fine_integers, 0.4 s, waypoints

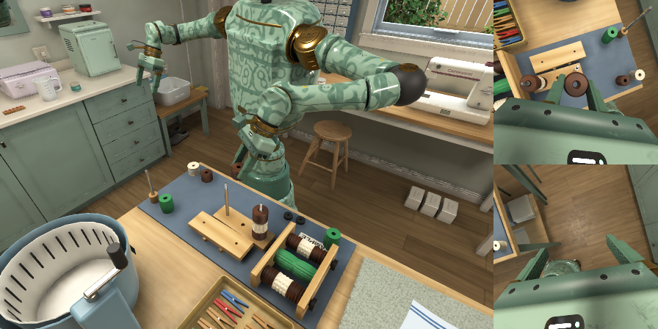R 434 -270 220, 43 8 -90, 19 -98 0, 110. L 413 361 191, 49 -12 -87, -25 -97 0, 40. Base. Camera 728 828 650, -46 -64 -62, -81 59 0
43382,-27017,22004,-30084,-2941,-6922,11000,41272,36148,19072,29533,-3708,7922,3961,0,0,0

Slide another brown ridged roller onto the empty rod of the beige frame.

43387,-27023,22002,-30084,-2942,-6924,11000,44553,35109,18136,29534,-3719,7920,2963,-5,16,2
